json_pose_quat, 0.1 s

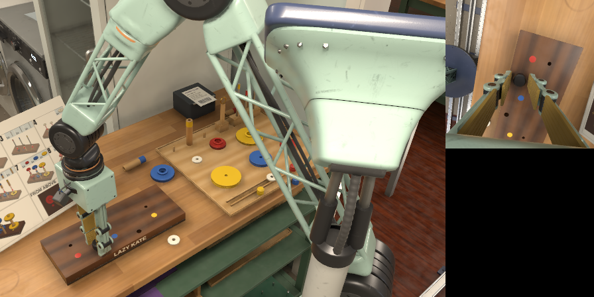R 565 306 74, -1 0 -100, 99 13 -1, 39. Base. Camera -236 603 1012, 59 -52 -62, -64 -77 4
{"arm": {"position": [0.565, 0.306, 0.074], "rotation": [0.002, -0.659, -0.753, 0.003], "gripper": 0.039}, "base": [0.000, 0.000, 0.000]}

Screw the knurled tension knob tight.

{"arm": {"rotation": [0.001, -0.507, -0.862, -0.001]}}
